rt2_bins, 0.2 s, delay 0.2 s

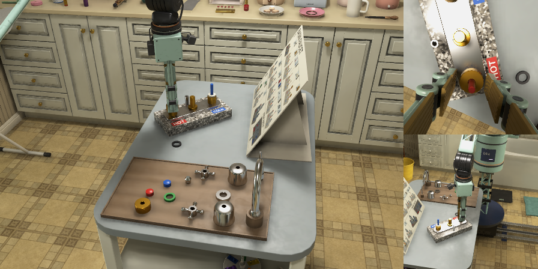R 987 -78 94, 1 0 -100, -94 -35 -1, 50. Base. Camera -140 -466 765, 80 21 -56, 23 -97 -3

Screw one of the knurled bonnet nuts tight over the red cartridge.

0 128 128 128 129 127 131 183 128 128 128
